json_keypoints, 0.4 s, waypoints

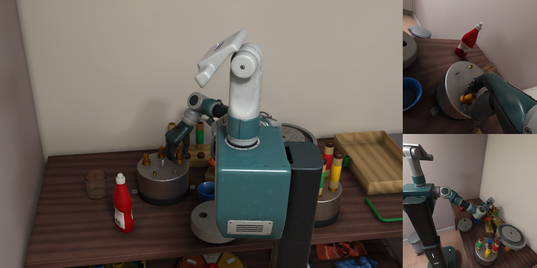R 241 -611 950, 0 0 -100, 81 58 0, 23, tips 15 28 124, 24 67 125, 5 65 125, -10 40 61, -21 40 55. Base. Camera 127 1001 2010, 1 -86 -51, -100 -2 1
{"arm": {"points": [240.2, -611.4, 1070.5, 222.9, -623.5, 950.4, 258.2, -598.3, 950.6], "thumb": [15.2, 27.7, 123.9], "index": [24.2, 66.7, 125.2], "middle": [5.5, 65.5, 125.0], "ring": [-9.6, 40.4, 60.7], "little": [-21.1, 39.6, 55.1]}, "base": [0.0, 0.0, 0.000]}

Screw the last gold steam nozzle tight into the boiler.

{"arm": {"points": [239.9, -611.5, 1069.6, 227.1, -616.3, 949.5, 253.4, -605.6, 949.6], "thumb": [17.1, 50.6, 117.0], "index": [22.2, 55.6, 122.2], "middle": [5.5, 53.4, 121.0], "ring": [-9.6, 41.3, 56.9], "little": [-21.0, 40.8, 52.4]}, "base": [0.1, 0.0, 0.000]}
